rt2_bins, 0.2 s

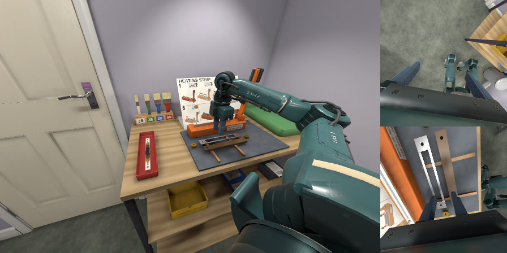R 370 -478 95, 1 0 -100, -91 41 -1, 36. L 309 279 220, 0 0 -100, 0 -100 0, 110. Base. Head -42 29. Camera 96 -61 384, 65 -58 -49, -67 -74 0

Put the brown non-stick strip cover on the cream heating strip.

0 114 135 116 128 128 128 171 128 128 128 128 128 128 0 128 128 128 128 128
